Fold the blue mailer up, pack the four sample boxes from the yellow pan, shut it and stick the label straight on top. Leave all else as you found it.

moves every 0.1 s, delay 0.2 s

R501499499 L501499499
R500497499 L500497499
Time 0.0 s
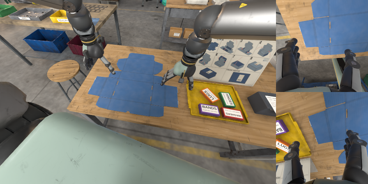C556 R553606335500600500407500536126t500425645i523574647m500574647r477574647e599510281 L451594352500600500594500465126t500576645i523426647m500426647r477426647e401491302 E520556

R500493499e499494501 L500492498e502493502
R501486498e500488501 L500486498e502486502
R501481498e500483501 L501481498e502482502
R500476498e499480500 L501476499e502480501
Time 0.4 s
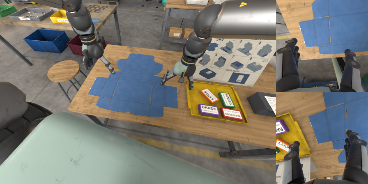C556 R553605335500600500407500536126t500425645i523574647m500574647r477574647e599510281 L451593352500600500594500465126t500576645i523426647m500426647r477426647e401491302 E520556

R500474499e499478500 L501474499e502478500
R501477499e499479501 L500477499e502479501
R501480499e499481501 L500479498e502480502
R501480499e499481501 L501479499e502480502
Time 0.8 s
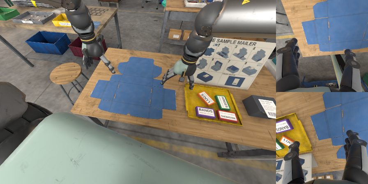C556 R553604335500600500407500536126t500425645i523574647m500574647r477574647e599510280 L451592352500600500594500465126t500576645i523426647m500426647r477426647e401490302 E520556

R500480499e499481501 L501479499e502480502
R500479499e499481501 L500479498e502480502
R501479498e500481501 L500479498e502480502
R501480498e500481501 L501480498e502481503
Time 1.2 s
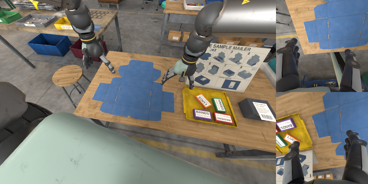C556 R553604335500600500407500536126t500425645i523574647m500574647r477574647e599509280 L451592352500600500594500465126t500576645i523426647m500426647r477426647e401490301 E520556

R501480499e499481501 L501480499e502480503
R501480499e499481501 L500480499e502480502
R500481498e499482501 L500480499e502481502
R500480498e499482501 L501480498e502481502
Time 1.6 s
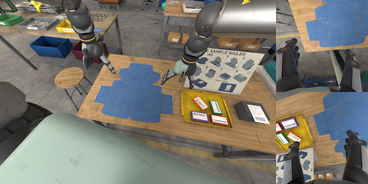C556 R553604335500600500407500536126t500425645i523574647m500574647r477574647e599510280 L451592352500600500594500465126t500576645i523426647m500426647r477426647e401490302 E520556

R500482499e500483502 L501482498e501482504
R501488499e500487503 L501487498e501485505
Re500494502
hold
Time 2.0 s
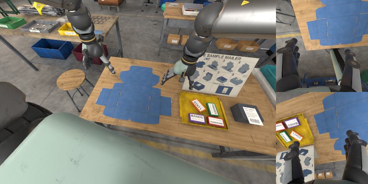C556 R553605335500600500407500536126t500425645i523574647m500574647r477574647e599510281 L451593352500600500594500465126t500576645i523426647m500426647r477426647e401491302 E520556

hold
hold
hold
B500501501
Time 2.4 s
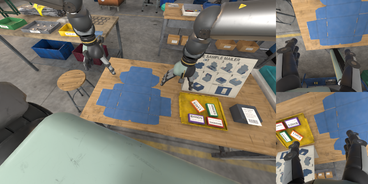C556 R553606335500600500407500536126t500425645i523574647m500574647r477574647e599511281 L451594352500600500594500465126t500576645i523426647m500426647r477426647e401491302 E520556

B502509510
B506523525
B509536538
L491503504 B510543546
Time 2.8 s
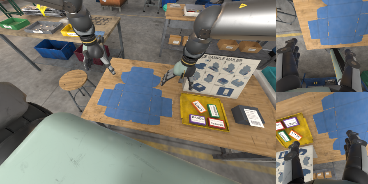C556 R552606336499600500407499536126t500425645i523574647m500574647r477574647e596511283 L451593353499600501594501465126t500576645i523426647m500426647r477426647e398491304 E520556

B510545547
B508537539
B505522524
hold
